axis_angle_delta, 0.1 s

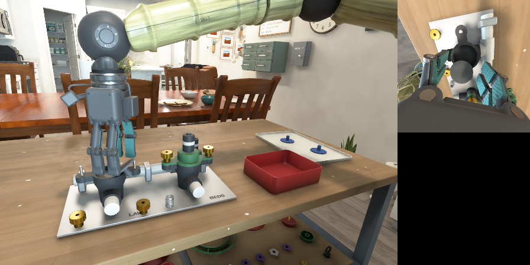R 664 328 905, -1 0 -100, 79 -61 -1, 72. Camera 221 424 1105, 79 -53 -31, -55 -83 4

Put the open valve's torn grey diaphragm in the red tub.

position: -0.1 0.0 -0.6; rotation: 0.23 -0.87 0.44 0.1
